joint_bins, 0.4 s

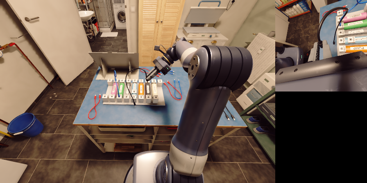R joints 6 31 70 42 102 74, 485 101 303, -27 69 -67, 96 23 -15, 12. Torso joints 517. Base. Camera 20 155 692, 68 1 -74, 2 -100 0

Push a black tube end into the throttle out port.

100 132 108 152 127 131 1 128 128 128 128
